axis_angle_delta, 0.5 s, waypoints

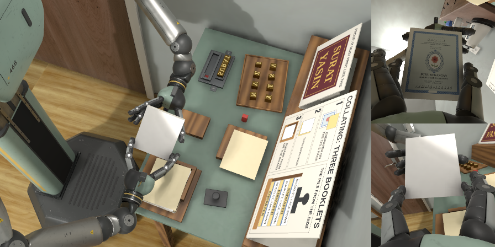R 452 -46 168, 5 100 -3, 97 -5 -23, 114, tips 0 -67 146, 23 79 144, 0 65 148, -23 77 145. L 463 14 209, -6 -100 -1, 97 -6 -23, 126, tips 0 76 145, 23 -94 136, 0 -73 147, -23 -98 133. Base. Camera 738 -511 1413, -15 42 -90, 96 27 -4

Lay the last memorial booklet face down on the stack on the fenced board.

right position: 1.1 -2.0 -1.9; rotation: -0.99 -0.15 0.04 11.6; gripper: 10.0; thumb: 0.0 2.7 0.3; index: 0.0 -0.1 0.0; middle: 0.0 -4.2 0.0; ring: 0.0 0.1 0.0
left position: 0.9 8.9 -0.1; rotation: 0.28 0.95 0.15 8.7; gripper: 12.6; thumb: 0.0 0.0 0.0; index: 0.0 -0.8 -0.6; middle: 0.0 0.0 0.0; ring: 0.0 -0.5 -0.5
base: 0.0 0.0 0.0
